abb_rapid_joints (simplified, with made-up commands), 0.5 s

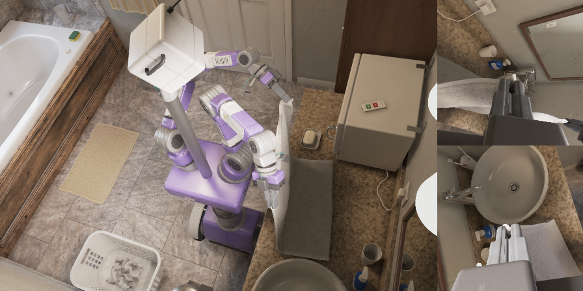R joints 107 -40 -20 105 -20 66 69, -212 -391 1409, -53 -25 -81, 9 93 -34, 4. L joints -14 59 82 80 -27 50 28, 220 -324 1407, -42 -80 -43, -60 -11 79, 5. Torso joints 331. Camera -624 -575 2567, 42 32 -85, 34 -92 -18
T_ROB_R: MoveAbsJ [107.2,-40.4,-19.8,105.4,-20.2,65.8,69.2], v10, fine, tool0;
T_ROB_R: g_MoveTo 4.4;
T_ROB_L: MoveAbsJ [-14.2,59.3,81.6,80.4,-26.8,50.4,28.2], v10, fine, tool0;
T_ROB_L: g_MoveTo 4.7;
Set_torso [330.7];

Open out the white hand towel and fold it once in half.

T_ROB_R: MoveAbsJ [111.5,-47.8,-16.7,91.5,-26.0,64.5,66.9], v400, fine, tool0;
T_ROB_R: g_MoveTo 0.0;
T_ROB_L: MoveAbsJ [-13.7,52.9,91.6,72.0,-24.3,46.9,26.7], v400, fine, tool0;
T_ROB_L: g_MoveTo 0.0;
